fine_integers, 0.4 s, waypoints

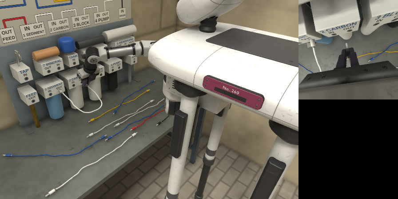R 834 45 225, 46 0 -89, -1 -100 0, 12. Base. Camera -154 637 855, 54 -63 -55, -74 -67 3
83387,4526,22532,-30530,137,-7352,1230,0,0,0

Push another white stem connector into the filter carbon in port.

83983,4464,22371,-30558,101,-7474,19,2,-3,-2
